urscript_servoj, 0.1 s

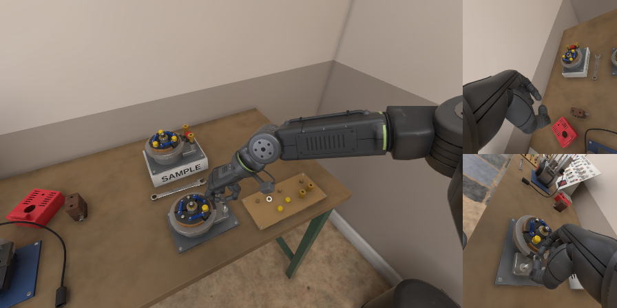R joints 100 29 -114 103 113 -35 -31, 453 12 88, 1 0 -100, -1 100 0, 5, tips 14 26 91, 15 49 92, 5 37 55, -8 35 48, -18 34 44. L joints 20 103 9 101 112 -79 -3, 419 432 366, 0 0 -100, -95 31 0, 4, tips 15 -27 91, 15 -51 91, 6 -36 63, -8 -34 55, -18 -33 50. Torso joints 668. Base. Camera 136 -1 544, 73 -2 -68, -3 -100 0
servoj([1.7427, 0.5091, -1.9872, 1.8040, 1.9766, -0.6195, -0.5417]) # right
rq_move(241) # right
set_thumb([0.014, 0.026, 0.091]) # right
set_index([0.015, 0.049, 0.092]) # right
set_middle([0.005, 0.037, 0.055]) # right
set_ring([-0.008, 0.035, 0.048]) # right
set_little([-0.018, 0.034, 0.044]) # right
servoj([0.3527, 1.7927, 0.1644, 1.7586, 1.9463, -1.3815, -0.0590]) # left
rq_move(244) # left
set_thumb([0.015, -0.027, 0.091]) # left
set_index([0.015, -0.051, 0.091]) # left
set_middle([0.006, -0.036, 0.063]) # left
set_ring([-0.008, -0.034, 0.055]) # left
set_little([-0.018, -0.033, 0.050]) # left
set_torso([0.668])
set_base([0.000, 0.000, 0.0000])

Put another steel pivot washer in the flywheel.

servoj([1.7112, 0.3609, -1.8891, 1.7327, 2.0348, -0.7182, -0.6320]) # right
rq_move(255) # right
set_thumb([0.015, 0.031, 0.088]) # right
set_index([0.016, 0.045, 0.090]) # right
set_ring([-0.008, 0.036, 0.048]) # right
set_little([-0.018, 0.035, 0.044]) # right
rq_move(243) # left
set_thumb([0.015, -0.028, 0.091]) # left
set_middle([0.006, -0.036, 0.062]) # left
set_little([-0.017, -0.033, 0.049]) # left
set_base([0.000, 0.000, 0.0001])
